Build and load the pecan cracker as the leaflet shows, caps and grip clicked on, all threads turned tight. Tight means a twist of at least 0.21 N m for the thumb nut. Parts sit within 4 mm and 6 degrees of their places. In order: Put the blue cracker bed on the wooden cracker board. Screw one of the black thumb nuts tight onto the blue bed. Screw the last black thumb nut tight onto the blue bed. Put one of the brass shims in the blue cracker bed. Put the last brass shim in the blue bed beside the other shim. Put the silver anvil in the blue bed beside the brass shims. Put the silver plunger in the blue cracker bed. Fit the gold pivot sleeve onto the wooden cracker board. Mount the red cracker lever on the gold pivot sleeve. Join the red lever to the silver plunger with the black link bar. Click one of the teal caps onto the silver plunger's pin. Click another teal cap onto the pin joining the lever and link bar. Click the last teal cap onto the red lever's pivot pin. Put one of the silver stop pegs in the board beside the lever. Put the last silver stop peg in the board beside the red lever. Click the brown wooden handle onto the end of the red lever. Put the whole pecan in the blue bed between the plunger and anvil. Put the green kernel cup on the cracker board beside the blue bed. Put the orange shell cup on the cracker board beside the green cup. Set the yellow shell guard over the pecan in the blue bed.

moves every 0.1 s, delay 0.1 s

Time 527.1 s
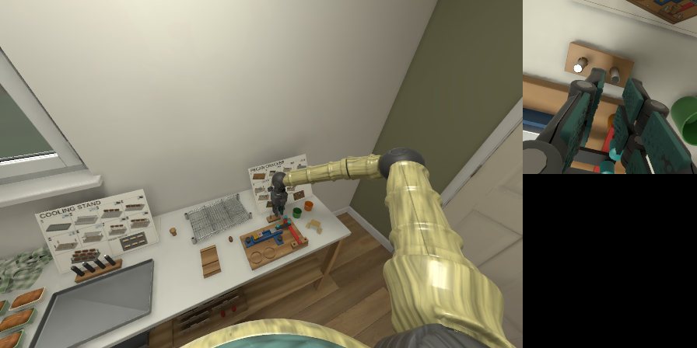C536 R520692423500600501592500540022e609573367

R501517499
R500511500
R499505499e500507500
hold
hold
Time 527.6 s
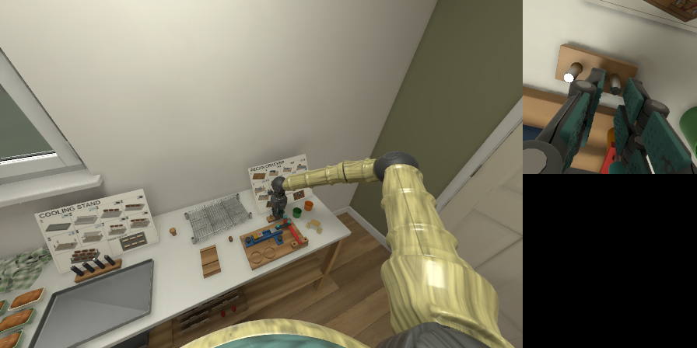C536 R520698423500600500592500539022e607576368

R500499500500500500479
hold
hold
hold
hold
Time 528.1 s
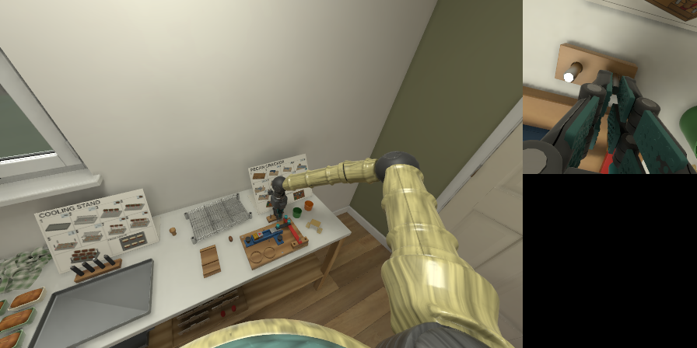C536 R521698423500600500592500539009e607577367

hold
R499490500
R499480499
R500471498
R502466495
R505462484500499500500
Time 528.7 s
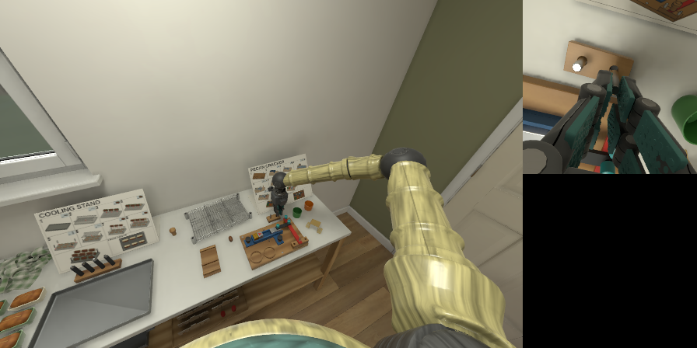C536 R521688422500600501592500539009e609573366

R509462473
R514470462
R517481454e534493477
R518492451e534500476
R519499449499499500500
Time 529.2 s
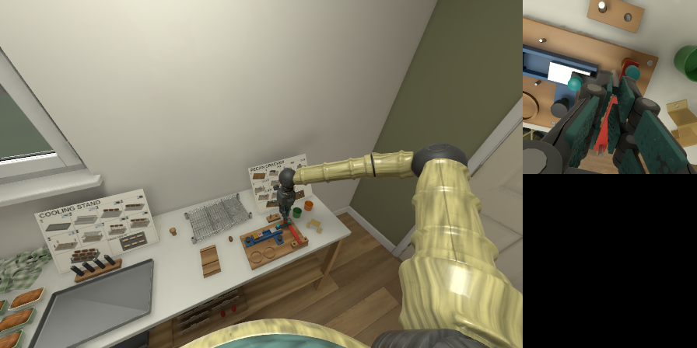C536 R528673404500600502592499540009e625564357

R519505449
R519508449
R517514453
R514519460
R509520474e509513491
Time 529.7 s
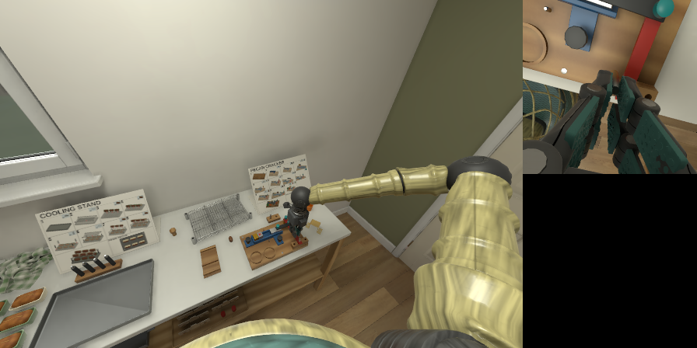C536 R538678378500600501591500541009e640567344

R505518487500500500500e504511496
R501511495
hold
hold
hold
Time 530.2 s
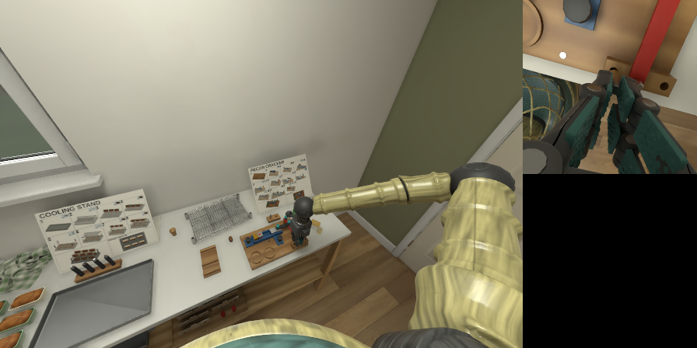C536 R540684372500600501591500541009e643571341

R500504500499499500500
R499509500
R499510500
R500509500
R500511500
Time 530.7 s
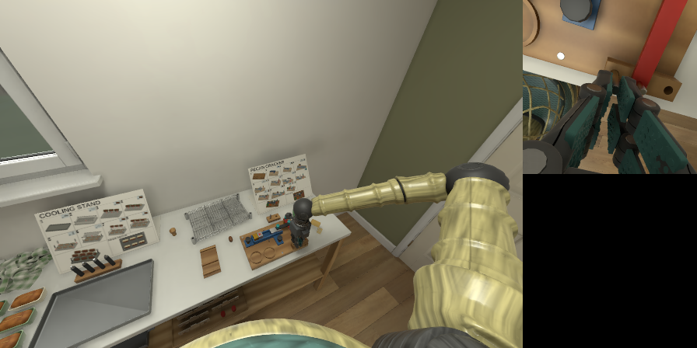C536 R540688372500600500591500542009e642571343

R499513500
R499512499
R500508499
R500504500
hold
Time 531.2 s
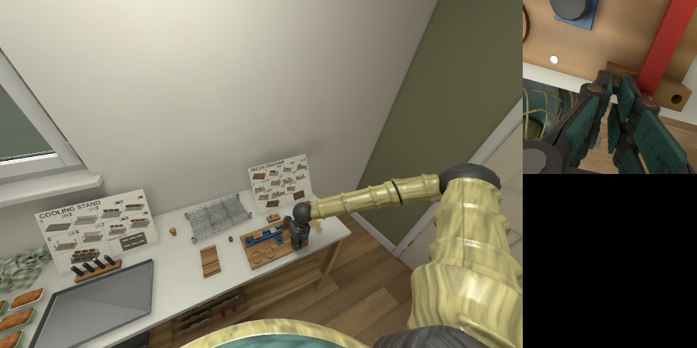C536 R540693373499600500591500542009e640573345

hold
R500501500499500499510
R500501500500500500508
R499501500500500500500
hold
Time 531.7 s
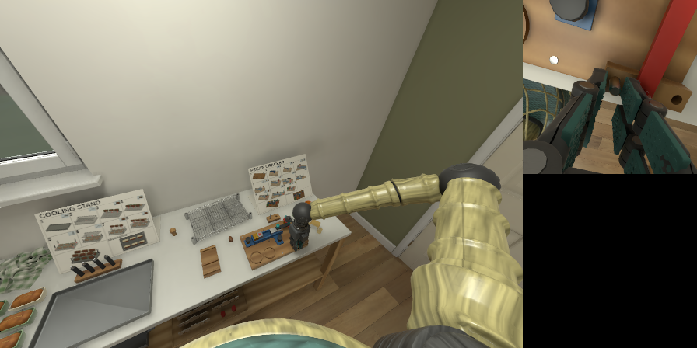C536 R540693373500600501591500542016e640573345

R500501500
hold
hold
R500492500
R499482500500500500518
R498475502
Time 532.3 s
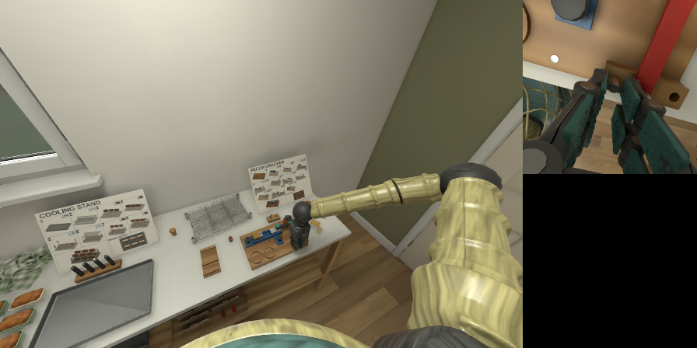C536 R540691373500600500591500542017e640573344

R495473505
R488478517
R481486530e482495517
R476493539
R475498541500501500500
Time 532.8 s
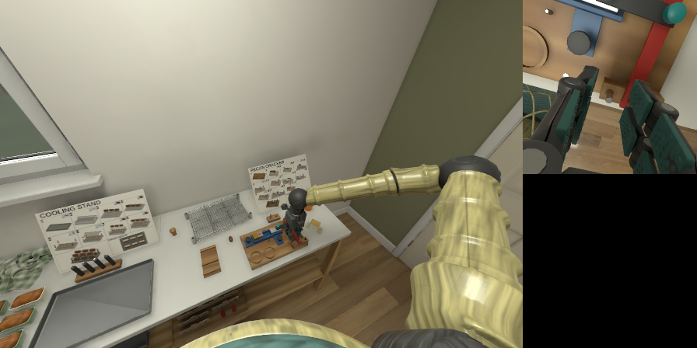C536 R534680382500600500591500542035e638568347

R474500542500501500500
R474502542
R474504542e467504523
R474506541501501500500
R476509538
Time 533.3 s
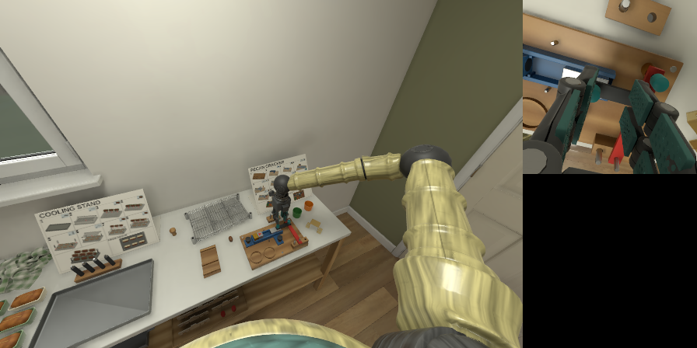C536 R518682408500600499591500541035e615568363

R478510535
R485511524
R492510513
R497507505
hold
